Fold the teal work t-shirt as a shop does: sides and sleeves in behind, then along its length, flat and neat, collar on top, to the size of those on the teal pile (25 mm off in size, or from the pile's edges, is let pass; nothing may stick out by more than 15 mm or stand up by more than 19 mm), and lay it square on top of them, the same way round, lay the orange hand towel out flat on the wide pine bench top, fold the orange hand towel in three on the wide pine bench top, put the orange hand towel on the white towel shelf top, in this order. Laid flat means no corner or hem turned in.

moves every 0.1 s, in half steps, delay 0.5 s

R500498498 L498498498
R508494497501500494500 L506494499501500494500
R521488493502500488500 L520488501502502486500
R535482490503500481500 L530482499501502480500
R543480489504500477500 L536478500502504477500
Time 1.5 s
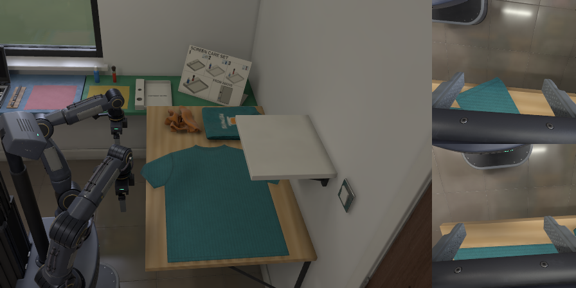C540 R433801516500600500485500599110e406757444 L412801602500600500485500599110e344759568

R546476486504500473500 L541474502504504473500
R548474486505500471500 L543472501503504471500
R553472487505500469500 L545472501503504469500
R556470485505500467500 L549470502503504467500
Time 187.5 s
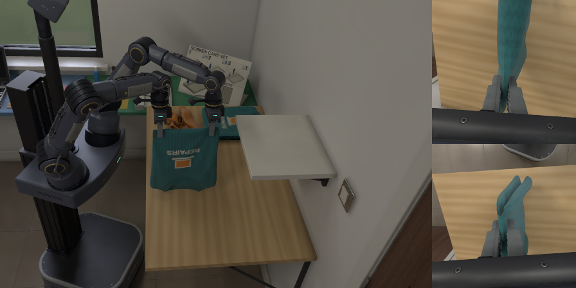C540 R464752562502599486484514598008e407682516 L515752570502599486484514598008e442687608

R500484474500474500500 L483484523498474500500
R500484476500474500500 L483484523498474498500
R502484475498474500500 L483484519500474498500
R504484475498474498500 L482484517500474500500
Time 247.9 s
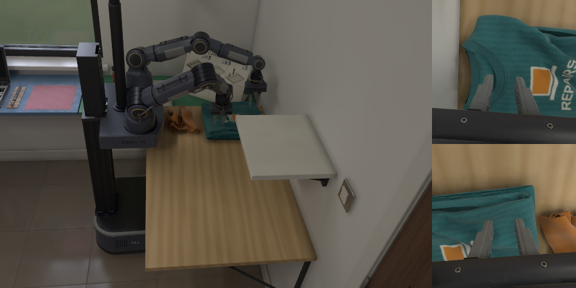C540 R529818672498599514401500487030e503710609 L576803698503597475401500488030e498727717

R511508516 L513554453502496486500
R512512514 L513556457499496484483
R510516513 L512558464499494482500
R506518511 L512554474501494482496
R504524510 L509550480501496484500
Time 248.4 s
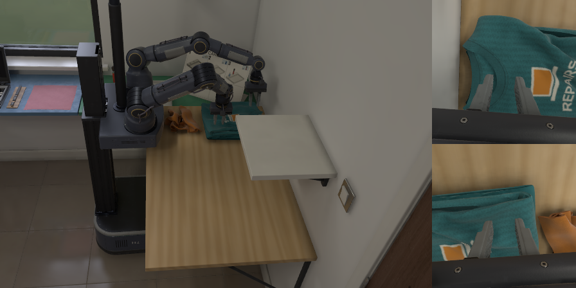C540 R530818673498599514401500487030e504711610 L577807696506597475401503487030e498727714

R503528508 L506544487500498488495
R501528504 L503538491501498494500
R500528502 L501528496501498496500
R498524500 L500516498
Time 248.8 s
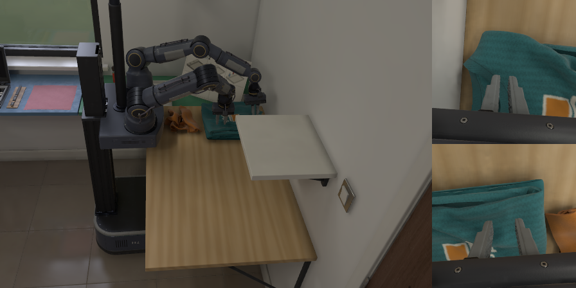C540 R533821676498599514401499487030e507714613 L580819687519595476403515483005e498730709

R498518500 L498506500500500498500
R495510497
R491502493
R488500490
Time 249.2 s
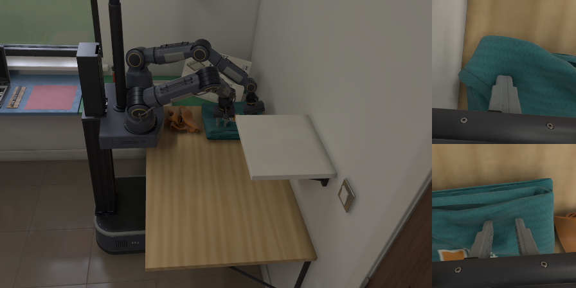C540 R533827677498599514401499487030e509718615 L582829684526594477404522481000e499734707

R486500490
R486500490
R486498490
R491486493
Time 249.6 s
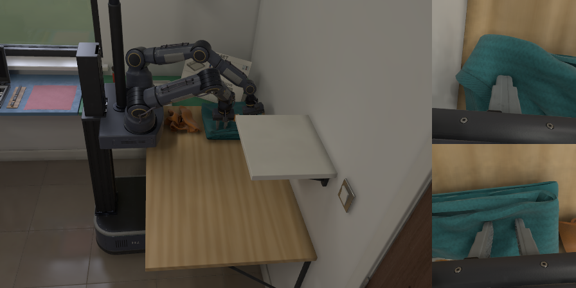C540 R533831677498599514401500487030e510719616 L582830684528593477405524481000e499734707

R495470497
R497446492
R498428486
R498448490
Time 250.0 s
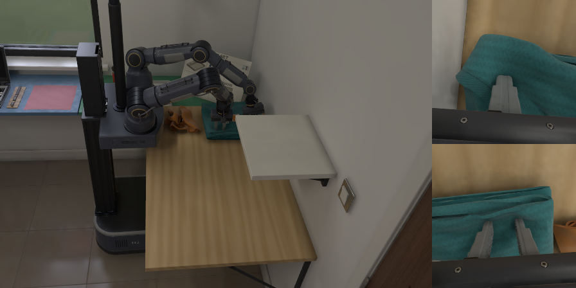C540 R531830675498599514401500487030e509718614 L582830684528593477405524481000e499734707

R497484496
R498498500500500500500
hold
R498498500500500500503 L496500501
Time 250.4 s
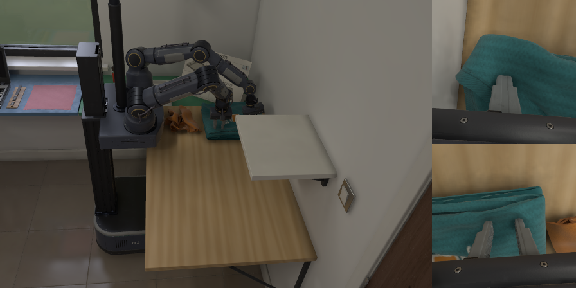C540 R530824673498599514401500488030e506714612 L582830684528593477405524481000e499734707

R498496502 L496488501500500502500
R498492502500500500505 L494474501
R500490502 L492466503499502504500
R501490504502500500509 L491462508499502504510
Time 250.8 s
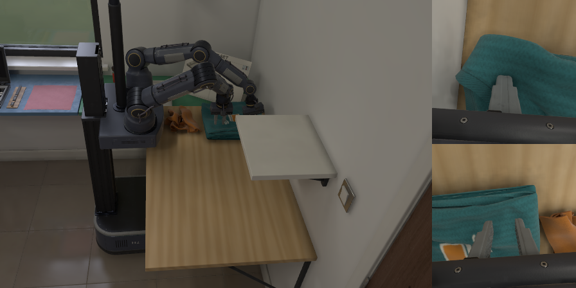C540 R530818672498599514401500488030e503710609 L582830684528593477405524481000e499734707

R501490506 L488462514499502504507
R503492508500500500504 L479466520499502508510
R504492510 L467470536500502510500
R504494512502500500504 L454470554502502510509
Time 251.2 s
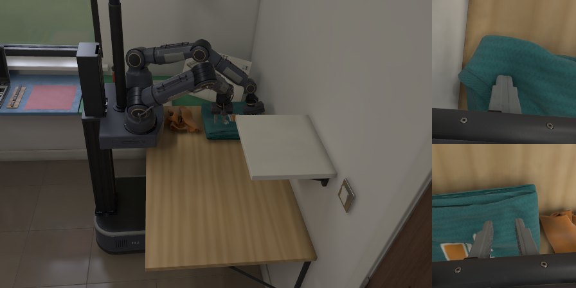C540 R530817672498599514401500487035e503709609 L582826684527594477404523481000e498731708

R506494513 L440474568502504510500
R507494515500500500505 L431478574500504510521
R509496519500500500500 L430490570500502510500
R512498522502500500506 L428500566500502510508
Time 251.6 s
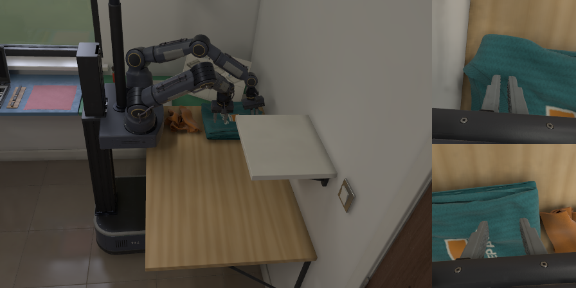C540 R531815673498599515401500487043e503709610 L579819687521595476403518483004e496725711

R515502532 L423512561500502510500
R519502542502500500506 L424520557500502510507
R521504545 L436524545500502510500
R522506547502500500506 L454526532499502508500
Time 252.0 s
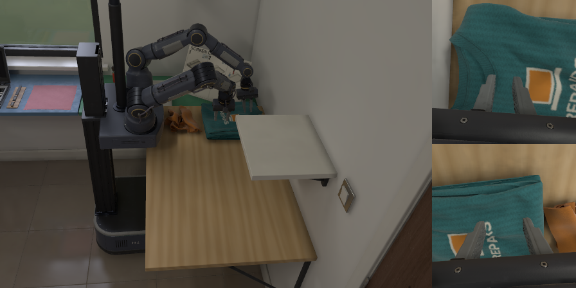C540 R533814676498599515401500487052e504710611 L566814702514596476402511485025e491713721

R517508540e517530530 L473530519
R509508533e514526522 L485530508
R503514520 L490530504
R498518512 L494530503
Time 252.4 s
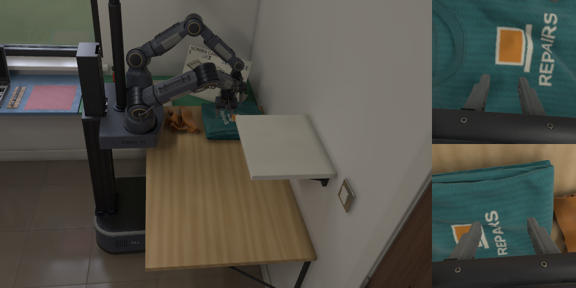C540 R537814684498599517401500488064e507714617 L550817716507597475401503486040e487708730

R497520509 L496530501
R499524504 L498526500
R498534502 L498514500500500500500
R498540500
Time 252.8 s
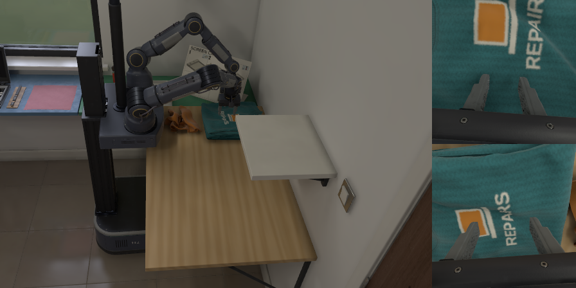C540 R540816692497598517401500488070e510720623 L545824719504597475401501487040e488710732

R497534496
R500524490
R499512482
R500504476
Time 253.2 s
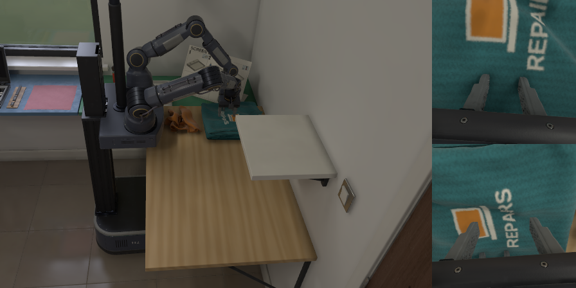C540 R540822694497598517401500487070e511723625 L544830720504597475401501487040e490714733

R501498471
R501498471
R503498469
R503500469
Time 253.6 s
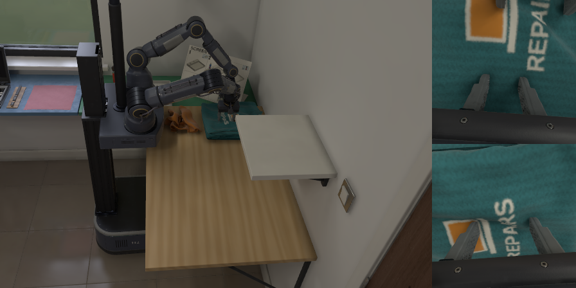C540 R540829693497598517401500487070e513726625 L544830720504597475401501487040e490714733

R501502469
R501500469
R503500469
R502498473
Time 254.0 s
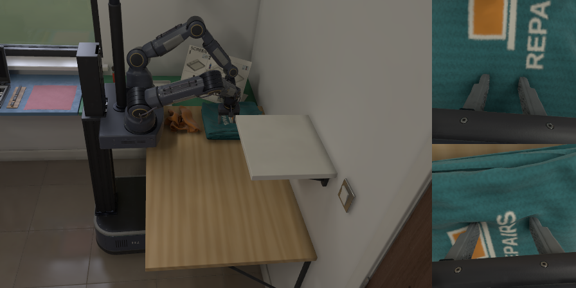C540 R541829687498598517401500487070e512725620 L544830720504597475401501487040e490714733

R499486482
R500470488
R501450484
R500438478
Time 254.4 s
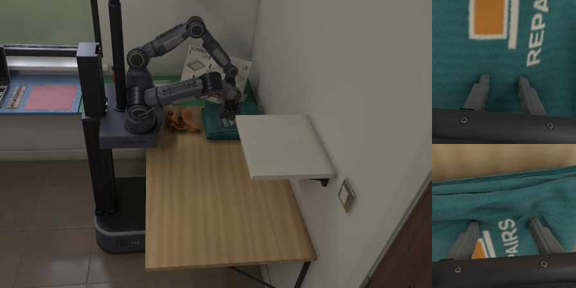C540 R542829680498598517401500487070e512724615 L544830720504597475401501487040e490714733

R499454482
hold
hold
hold
